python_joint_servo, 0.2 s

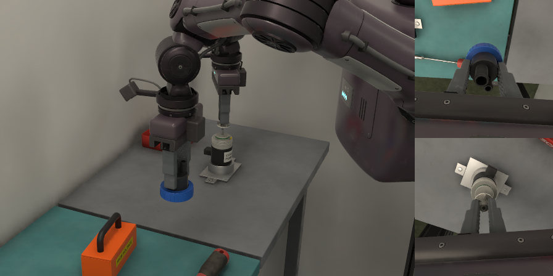R joints 13 108 -11 138 -79 13 136, 303 -349 142, 0 0 -100, -1 -100 0, 12. L joints 120 11 -111 100 -70 27 147, 439 -4 176, 0 0 -100, -52 -86 0, 38. Torso joints 745. Base. Camera 516 925 668, -13 -90 -41, -99 12 3
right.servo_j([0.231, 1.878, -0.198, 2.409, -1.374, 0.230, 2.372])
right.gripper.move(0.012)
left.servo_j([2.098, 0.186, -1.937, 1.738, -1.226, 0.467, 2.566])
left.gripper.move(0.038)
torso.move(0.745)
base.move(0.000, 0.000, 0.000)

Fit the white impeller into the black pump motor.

right.servo_j([0.229, 1.881, -0.206, 2.410, -1.363, 0.223, 2.373])
right.gripper.move(0.000)
left.servo_j([2.097, 0.186, -1.938, 1.738, -1.225, 0.465, 2.567])
left.gripper.move(0.029)
base.move(0.000, 0.000, -0.001)
